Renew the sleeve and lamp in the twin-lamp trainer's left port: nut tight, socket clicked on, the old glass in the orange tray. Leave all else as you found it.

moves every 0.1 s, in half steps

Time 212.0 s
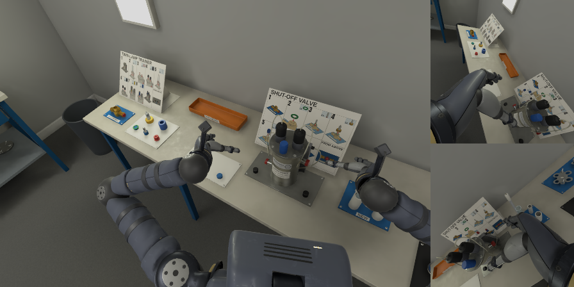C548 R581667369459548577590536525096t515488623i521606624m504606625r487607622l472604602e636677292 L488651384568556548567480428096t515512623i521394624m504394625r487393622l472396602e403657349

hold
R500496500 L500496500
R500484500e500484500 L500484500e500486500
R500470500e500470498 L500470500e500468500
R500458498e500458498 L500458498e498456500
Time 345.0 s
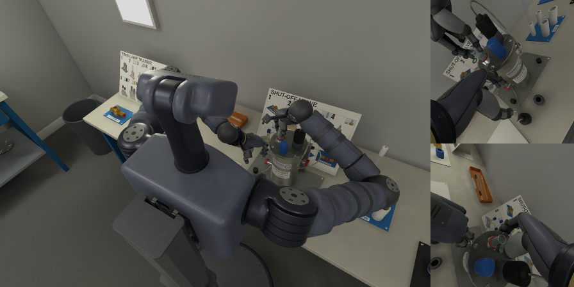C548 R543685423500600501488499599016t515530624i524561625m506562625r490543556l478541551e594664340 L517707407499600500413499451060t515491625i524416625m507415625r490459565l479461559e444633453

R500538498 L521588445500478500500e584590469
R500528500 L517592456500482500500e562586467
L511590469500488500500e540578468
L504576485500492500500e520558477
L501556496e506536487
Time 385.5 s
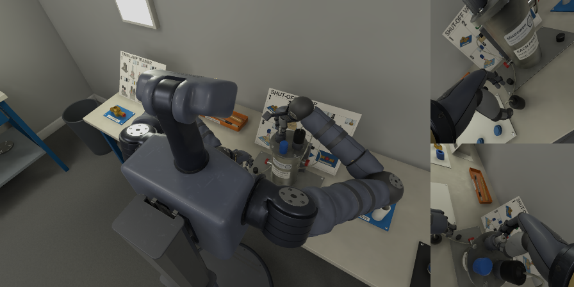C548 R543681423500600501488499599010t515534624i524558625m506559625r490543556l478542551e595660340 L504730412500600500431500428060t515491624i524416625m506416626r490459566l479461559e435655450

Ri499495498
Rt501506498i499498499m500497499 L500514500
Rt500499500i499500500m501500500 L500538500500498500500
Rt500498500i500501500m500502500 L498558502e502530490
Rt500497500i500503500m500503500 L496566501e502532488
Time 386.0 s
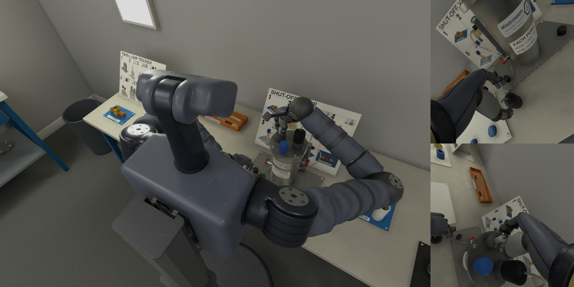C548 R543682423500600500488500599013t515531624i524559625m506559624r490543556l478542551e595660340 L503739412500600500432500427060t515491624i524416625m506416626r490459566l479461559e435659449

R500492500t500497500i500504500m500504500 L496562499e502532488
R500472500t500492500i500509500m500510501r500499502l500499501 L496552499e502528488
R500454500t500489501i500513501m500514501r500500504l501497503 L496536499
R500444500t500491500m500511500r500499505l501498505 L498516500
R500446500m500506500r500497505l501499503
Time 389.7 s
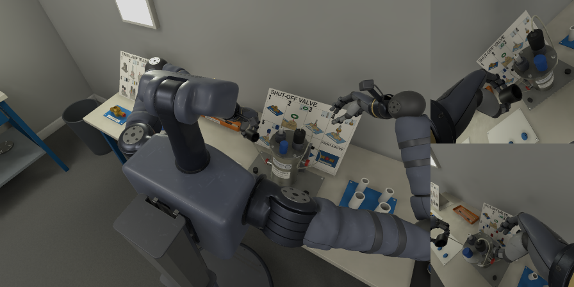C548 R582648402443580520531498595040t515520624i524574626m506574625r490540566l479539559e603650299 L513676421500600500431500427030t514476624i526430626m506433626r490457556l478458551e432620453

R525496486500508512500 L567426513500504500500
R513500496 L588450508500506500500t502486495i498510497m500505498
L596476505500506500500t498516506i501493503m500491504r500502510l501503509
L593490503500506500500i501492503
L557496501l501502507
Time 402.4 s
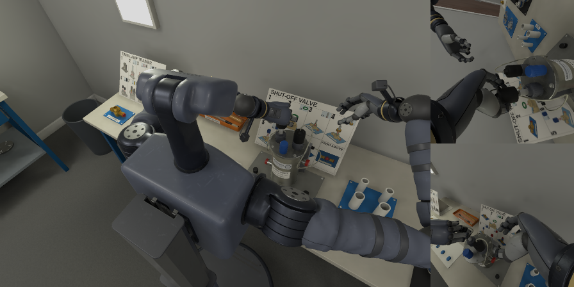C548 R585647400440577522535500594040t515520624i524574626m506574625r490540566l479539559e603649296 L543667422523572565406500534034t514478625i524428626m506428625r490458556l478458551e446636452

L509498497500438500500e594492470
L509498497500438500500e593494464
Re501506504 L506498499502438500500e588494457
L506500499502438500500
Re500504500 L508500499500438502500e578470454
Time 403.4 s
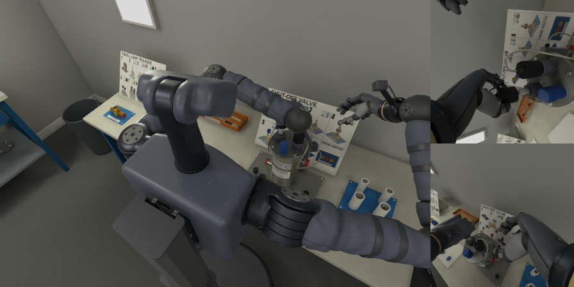C548 R585647400440577522535500594040t515520624i524574626m506574625r490540566l479539559e603650297 L544667422453572552426500433034t514478625i524428626m506428625r490458556l478458551e485622431

L502498502500482498500
hold
hold
hold
L500510500500502502500t505459484i498521494m499520492r500499499
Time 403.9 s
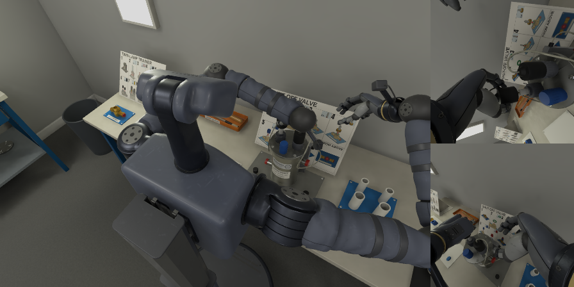C548 R585647400440577522535500594040t515520624i524574626m506574625r490540566l479539559e603650296 L544667422451572549429500429034t514478625i524428625m506428625r490458556l478458551e487620429

L500522500t505457482i497522493m499521491
L500528500i497523493e502506498
L498528502e502506498
L498526502e502514500
L498526500
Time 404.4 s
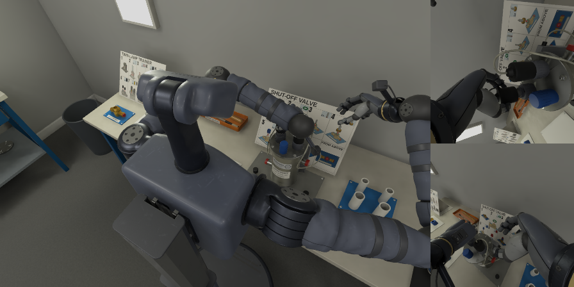C548 R585647400440577522535500594040t515520624i524574626m506574625r490540566l479539559e603650297 L544675422451572550429500430034t515477625i523428625m505429625r490457556l478458551e487622429

L500526500
L500524500e499528504
L498522500e499534504
L498522502e500528502
L495524503e497520504
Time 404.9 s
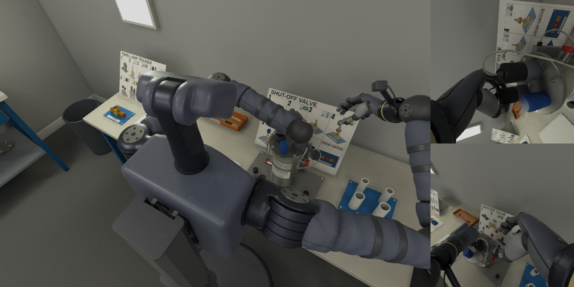C548 R585647400440577522535500594040t515520624i524574626m506574625r490540566l479539559e603650297 L544680422451572550429501430033t512477624i523428625m505428625r490457556l478458551e487629429

L495526503
L495524503
hold
hold
hold
L497504504
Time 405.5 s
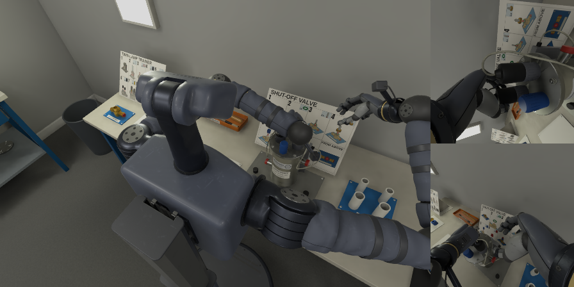C548 R585647400440577522535500594040t515520624i524574626m506574625r490540566l479539559e603650297 L544680422452572550429502430033t511477624i523429625m505428625r490457556l478458551e488630429

L497490504
L500490502
hold
hold
Lt505457481m500521492
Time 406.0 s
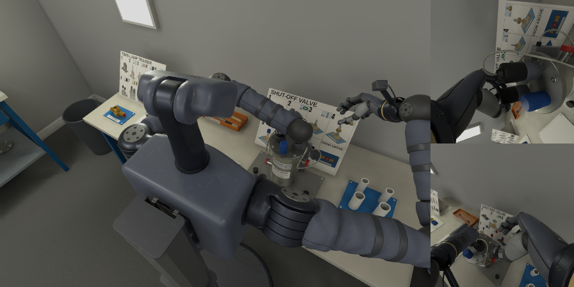C548 R585647400440577522535500594040t515520624i524574626m506574625r490540566l479539559e603650297 L544679422451572550428499430034t514478625i524429625m506429625r490457556l478458551e487629430

Lt503466488i498517496m500516495
L500496500t501488498i499506499m500506499
L500498500t500501500i500499500m499499500
Lt500502500i500498500m499498500
L500496498t500502499i500497499m499497499
L508484489t500503500i500496500m500496500
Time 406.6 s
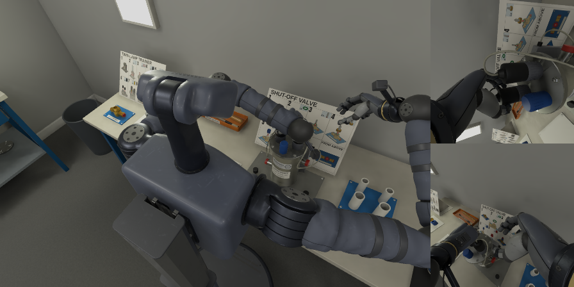C548 R585647400440577522535500594040t515520624i524574626m506574625r490540566l479539559e603650297 L544678422451572550429500430040t515481625i524426625m505426625r490457556l478458551e487629429

L517468480t500512499i500489500m500488500r500500503l500500503e513474484
L522452475496498497500t500510499i500492500m501490500r500501504l500501503e516458478
L521444473493496491500t500506500m501495500r500502507l501502506e509458483
L509446483487494480500t501500500r500501504l500501504e491464503
L497450495482492473500m500502500r500499504l500500503e472460522
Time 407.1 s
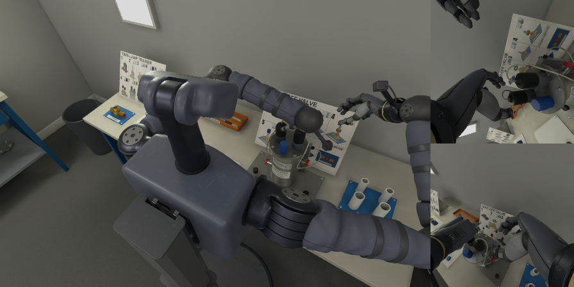C548 R585647400440577522535500594040t515520624i524574626m506574625r490540566l479539559e603650297 L549665416458580543431502427058t515490624i524417625m507417625r490459562l478460557e489620426

L491452503480490471500r500500502l500500502e464448525
L490456500479490468500t500499500r500500502e457446526
L484460501479490468500e449446528
L476464508481490469500r500501501l500500501e438446531
L467474517481490469500r500501501e428452535
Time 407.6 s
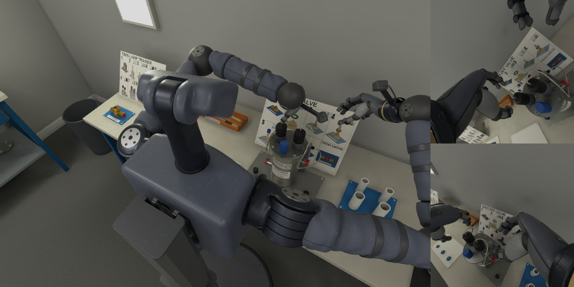C548 R585647400440577522535500594040t515520624i524574626m506574625r490540566l479539559e603650297 L545655417481595523440507421056t515489624i524417625m506418625r490459565l478460559e476605434

L456484523478490470500e418472544
L451488527478490470500r500500501l501501501e413496549
L451488529479490468500r500500501e411518551
L451488527478490470500e410526546
L454488525478490470500
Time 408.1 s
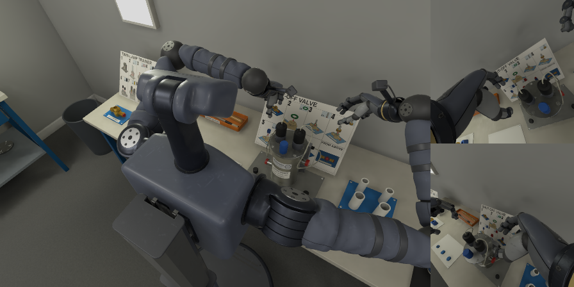C548 R585647400440577522535500594040t515520624i524574626m506574625r490540566l479539559e603650297 L533652423509600503450507414056t515489624i524417625m506418625r490460566l479461560e452605446

L454488525478490470500
L451490527481490469500e404550531
L451490527481490469500
L451492527478490470500
L454490525480490471500
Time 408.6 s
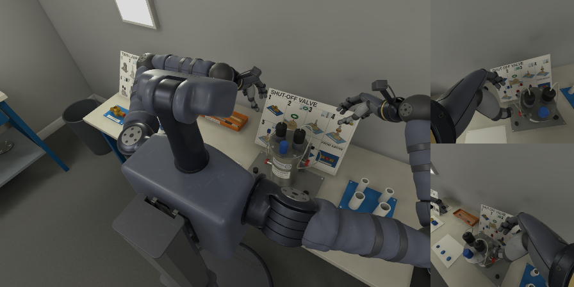C548 R585647400440577522535500594040t515520624i524574626m506574625r490540566l479539559e603650297 L521649430539591486460503408056t515489624i524417625m506418625r490460566l479461560e426617453

L456492521482492473500
L465494517485494477500
L475496514488494484500
L487498508493496491500
hold
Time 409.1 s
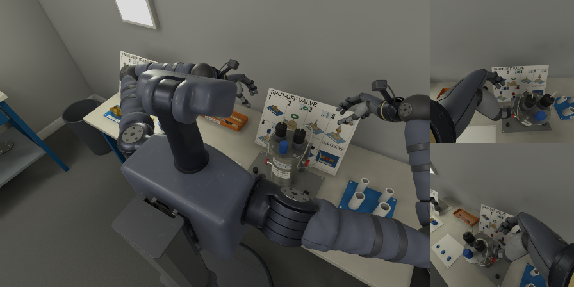C548 R585647400440577522535500594040t515520624i524574626m506574625r490540566l479539559e603650297 L514647433554582480465500406056t515489624i524417625m506418625r490460566l479461560e408624451

hold
hold
hold
hold
hold
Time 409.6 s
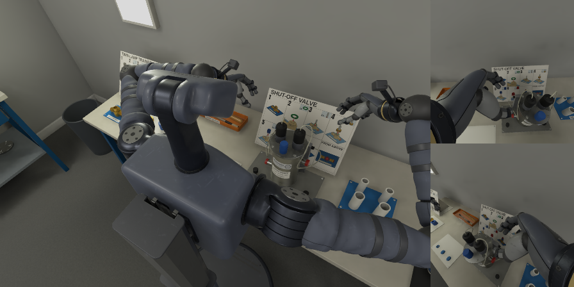C548 R585647400440577522535500594040t515520624i524574626m506574625r490540566l479539559e603650297 L515647433554582480465500406056t515489624i524417625m506418625r490460566l479461560e408624451

hold
hold
hold
hold
hold
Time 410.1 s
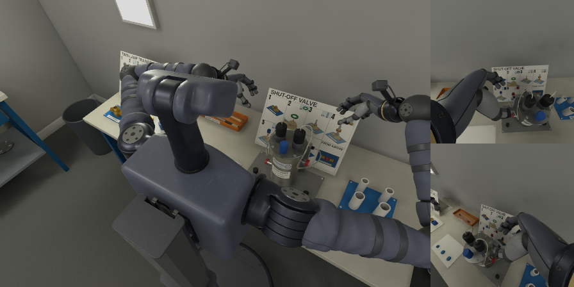C548 R585647400440577522535500594040t515520624i524574626m506574625r490540566l479539559e603650297 L515647433554582480465500406056t515489624i524417625m506418625r490460566l479461560e408624451

done
